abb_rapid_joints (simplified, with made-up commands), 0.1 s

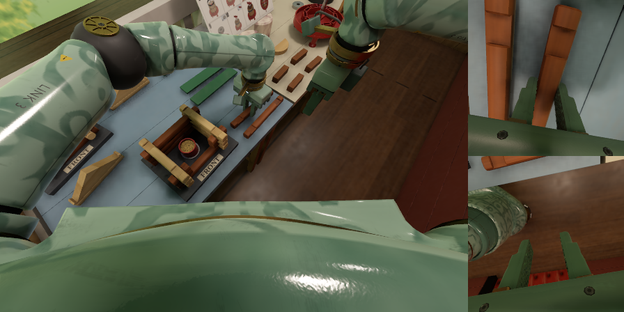R joints 98 51 -85 125 132 -116 63, 397 -201 1011, 0 0 -100, 76 -65 0, 36. L joints 92 -6 -108 62 118 -85 48, 503 -65 856, 0 0 -100, 70 71 0, 23. Torso joints 315. Base. Camera 133 -2 1325, 39 -1 -92, -3 -100 0
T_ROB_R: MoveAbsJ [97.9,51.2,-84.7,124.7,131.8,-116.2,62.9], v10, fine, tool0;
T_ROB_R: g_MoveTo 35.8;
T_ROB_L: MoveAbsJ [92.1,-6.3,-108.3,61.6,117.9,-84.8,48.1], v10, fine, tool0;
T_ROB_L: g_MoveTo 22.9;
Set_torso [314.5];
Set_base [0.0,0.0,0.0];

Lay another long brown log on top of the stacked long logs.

T_ROB_L: MoveAbsJ [93.0,-5.7,-108.1,62.8,118.4,-85.3,48.7], v50, fine, tool0;
T_ROB_L: g_MoveTo 0.0;
Set_base [0.0,0.2,0.0];
